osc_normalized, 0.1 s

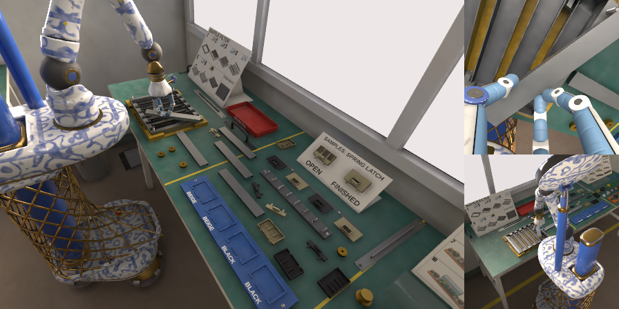R 371 -10 74, 5 -9 -99, -1 -100 9, 24, tips 0 -44 149, 4 7 146, -8 2 147. Base. Camera 80 -937 677, 44 62 -66, 84 -53 6

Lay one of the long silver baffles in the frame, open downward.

[-0.004, 0.002, -0.030, 0.000, 0.000, 0.000, 0.87, 0.000, 0.000, 0.000, 0.000, 0.000, 0.000, 0.000, 0.000, 0.000, 0.000, 0.000, 0.000]
